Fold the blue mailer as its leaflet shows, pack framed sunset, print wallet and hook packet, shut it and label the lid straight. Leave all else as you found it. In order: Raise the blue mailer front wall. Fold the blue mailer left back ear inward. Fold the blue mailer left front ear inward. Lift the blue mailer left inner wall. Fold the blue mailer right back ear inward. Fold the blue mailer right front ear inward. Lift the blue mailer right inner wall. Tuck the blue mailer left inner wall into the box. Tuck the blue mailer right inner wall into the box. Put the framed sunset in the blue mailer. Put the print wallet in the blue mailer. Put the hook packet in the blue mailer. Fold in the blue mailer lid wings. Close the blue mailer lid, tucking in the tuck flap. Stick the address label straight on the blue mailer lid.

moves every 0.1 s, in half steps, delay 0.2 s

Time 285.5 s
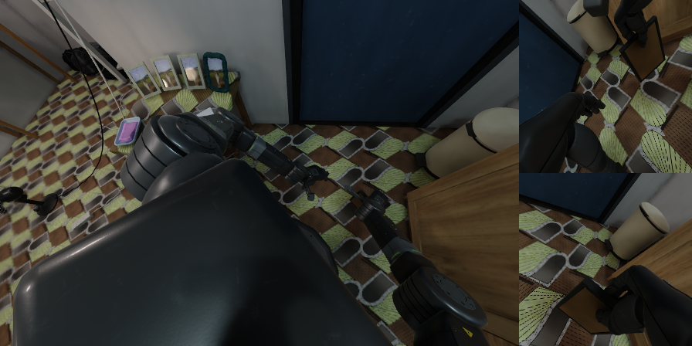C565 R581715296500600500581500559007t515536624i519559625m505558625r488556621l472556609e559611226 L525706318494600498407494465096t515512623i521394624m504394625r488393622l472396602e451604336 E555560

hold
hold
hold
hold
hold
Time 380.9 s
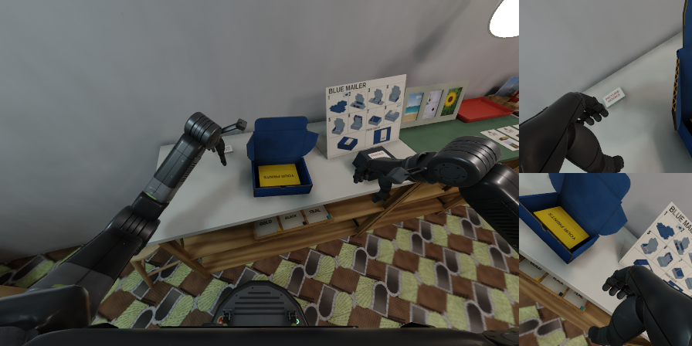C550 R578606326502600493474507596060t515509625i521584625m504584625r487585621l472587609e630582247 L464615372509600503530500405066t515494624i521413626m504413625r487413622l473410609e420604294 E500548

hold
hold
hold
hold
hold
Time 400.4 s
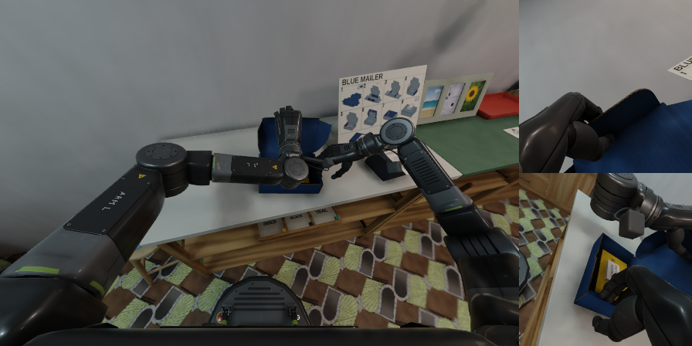C551 R557617344492600503402492518030t515524625i521570625m504570625r487570621l472572610e612594275 L525585380502536593499593464000t515460623i522446625m504446626r487446623l472443610e447574314 E500548

L495508486526496499500e509552480
L494496462e493548480
Rm500505503 L494490448496496498500e481534487
L494490450480496499500i500513494m501509495l501503499
L494494456468498499500
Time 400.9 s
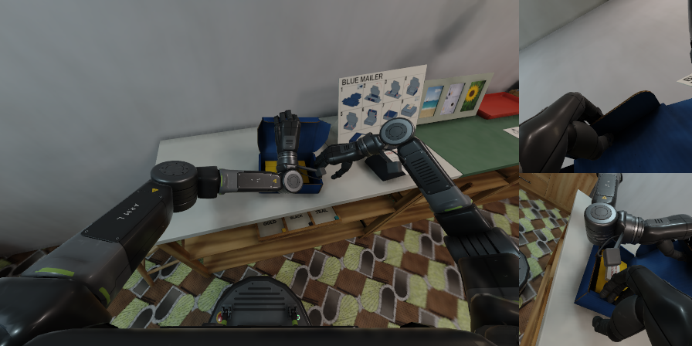C551 R557617344492600503402492518030t515524625i521570625m504570625r487570621l472572610e612594275 L525585379502512599499599488000t514459623i520446626m504446626r487446623l472444609e449584310 E500548

L494498460464498502500t502489496i500509496m501506497r501505498l501502499
L495500474474498501500t501496499i500503499m500502499r500501499l501500500
Rm500505503 L496504490486498501500t500501500i499499500m500499500r500499500l500499500
Li499499500m499499500r500498500l500498500
Lt500502500i499499500m500498500r500498500l500498500
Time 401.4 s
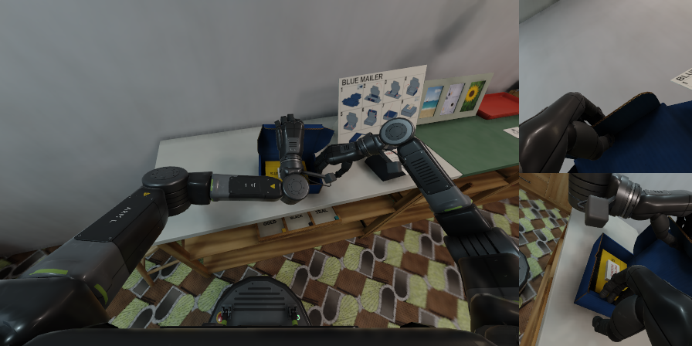C551 R557617344492600503402492518030t515524625i521570625m504570625r487570621l472572610e612594275 L525584368501532595499595468000t515460623i521447625m504446625r487446622l473445609e444587310 E500548

Lt500503500i500498500m500498500r500498500l500497500
Lt500506500i500494499m500493499r500493500l500495500
Lt500512501i501486500m500490500r500487499l500492500
Rm499505503 Lt500512501i501486500m500488500r501491499l500486499
Li501492500m500492500r500493499l500487499
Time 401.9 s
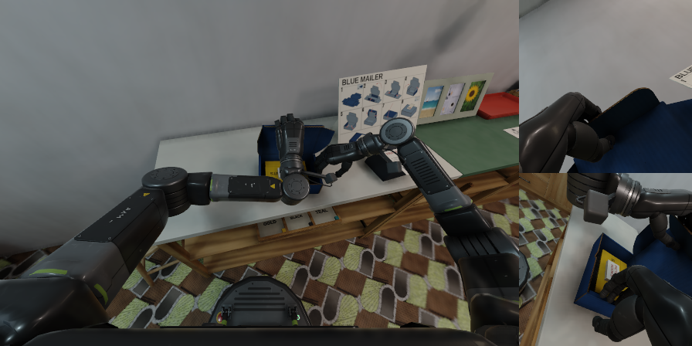C551 R557617344492600503402492518030t515524625i521570625m504570625r487570621l472572610e612594275 L524584368501533594499594467007t515464623i520442625m504442626r487441623l473440609e444587309 E500548

Li501499500m500497500l500494500
Ll500501500
Li500501500
Rm500505503 Ll500502500
hold
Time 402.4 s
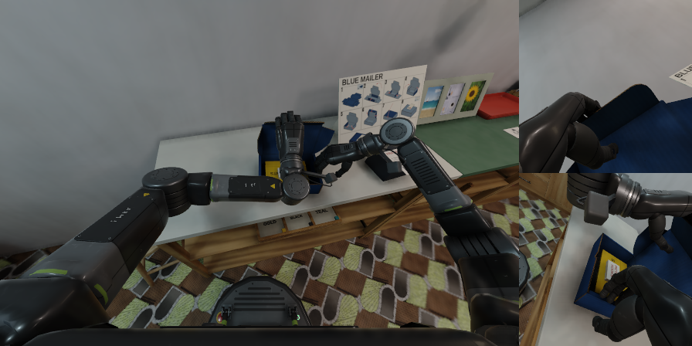C551 R557617344492600503402492518030t515524625i521570625m504569625r487570621l472572610e612594275 L524585368501534594500594466030t515476624i521431625m504431626r487430621l473427609e444587309 E500548

Ll500501501
hold
Ll500502500
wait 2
L498500502l499501500
hold
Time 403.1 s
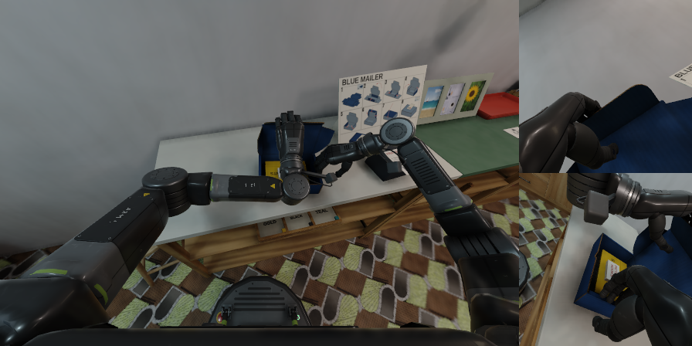C551 R557617344492600503402492518030t515524625i521570625m504569625r487570621l472572610e612594275 L524585368501534594500594466030t515476624i521431625m504431626r487430621l473429609e444587309 E500548

hold
L498500500
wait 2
R506480500494504500500 L496484456l501500500e500498502
R512452503492510502500 L488470418e496500500
R516442509488518511500m500502500 L464466412506500498500e472516493
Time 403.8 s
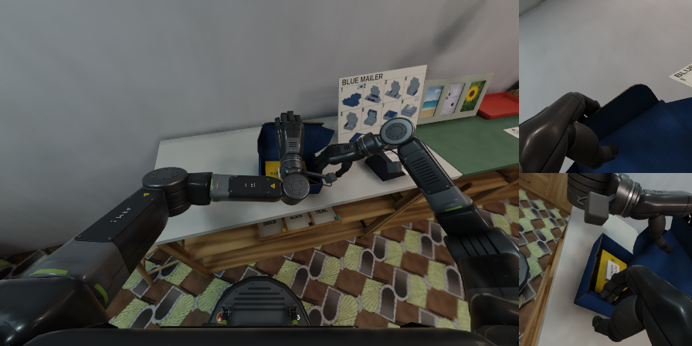C551 R557616344492600502402492518030t515524625i521570625m504569626r487570621l472572610e612594275 L524585368501534594499594466030t515476624i521431625m504431626r487430621l472429609e444587309 E500548

R514456507485526517500m500497498 L435474435512500495500e445530484
R514472509483530519500m500496498 L422488468503496486500l500499500e441530483
R513474511483532519500 L426492493489494476500e451522486
R517476513483532519500m500498499 L436498509480494467500e465520486
R517478513483532521500 L442504511478494465500e467522483
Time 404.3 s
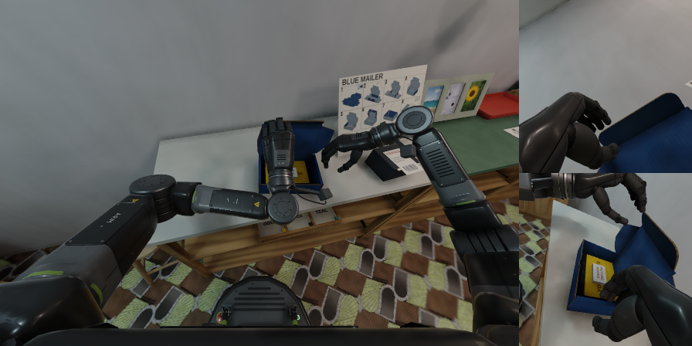C551 R560607346481598493408485537031t515524625i521570625m504571626r487570621l472572610e613591275 L514579352502531595505595469030t515476624i521431625m504431626r487430621l473428609e436591307 E500548

R517476513483532521500 L444508511478496463500e467522481
R515476511483532521500 L446510508480496463500e467522481
R515476511483532519500 L454510508480496461500
R515478511483532519500 L466506506480496463500
R515478511483532519500 L480502505480494463500
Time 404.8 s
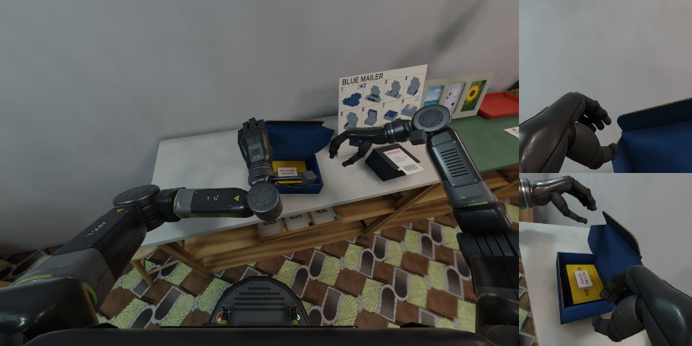C551 R564601349462591486425479563030t515524625i521570625m504569625r487570621l472572610e614591273 L501582354510545589534582454030t515476624i521431625m504431626r487430621l473428609e427596302 E500548

R515478511483532521500 L488500503480494463500
R514476509483532521500 L492500502478494463500e518516489
R514476509483532521500 L490500502478494463500e516514491
R514478509483532519500 L488500503480494463500e516516491
R514480509483532519500 L490502500480494463500e517520487
